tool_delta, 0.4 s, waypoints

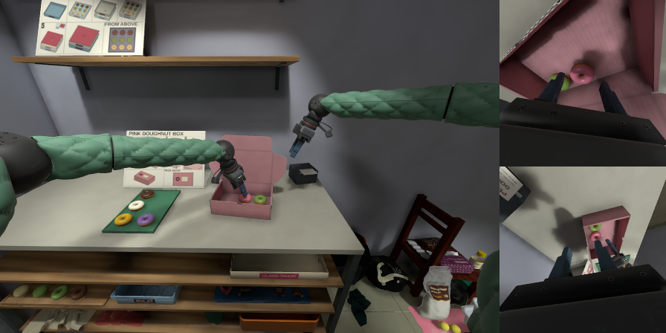R 183 279 740, -41 91 3, -13 -3 -99, 44. L -45 439 699, 27 94 21, -60 0 80, 66. Base. Camera 508, 0 42 91, 100 0 0

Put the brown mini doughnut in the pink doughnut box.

R500499501 L573544431488500467500 B500500500
